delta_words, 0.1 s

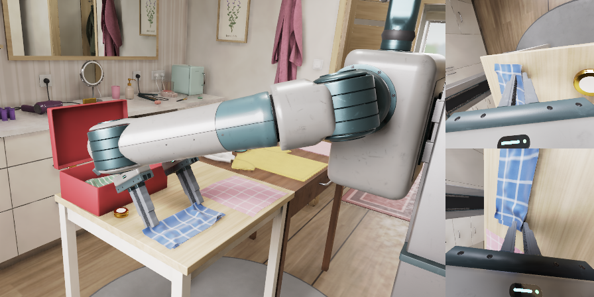R -51 512 1043, 46 82 -34, -66 58 49, 16. L -170 512 886, 46 82 -33, -66 57 49, 16. Base. Camera 534, 2 30 95, 100 -7 0

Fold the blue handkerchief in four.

R right 1 up 1 near 2 tipaway 0 L right 1 up 1 near 2 tipaway 0 B500500500
